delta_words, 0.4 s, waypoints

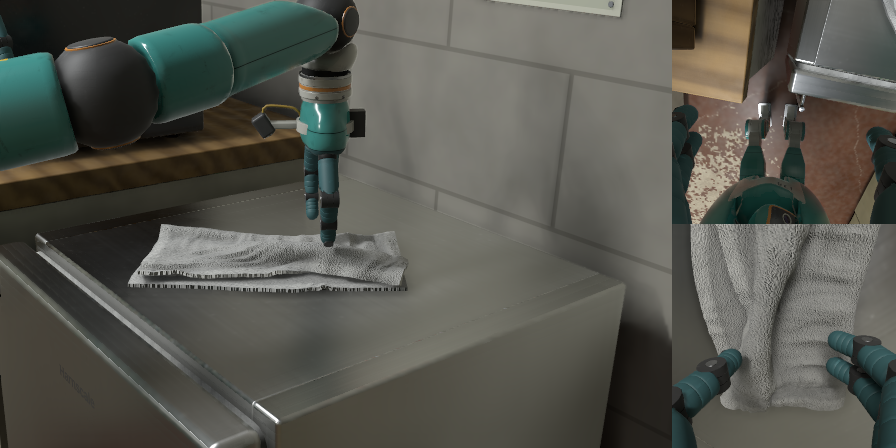R -1 344 973, 3 100 3, -11 -2 99, 67, tips 0 -42 146, 12 42 147, -12 42 147. L -420 199 1039, 0 100 0, 74 0 -68, 126, tips 0 75 145, 12 -74 147, -12 -74 147. Camera 1256, 1 34 94, 100 -3 0

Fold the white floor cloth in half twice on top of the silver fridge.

R left 5 down 1 near 1 tipaway 0 open 11t500494500i500505500m500505500 L right 0
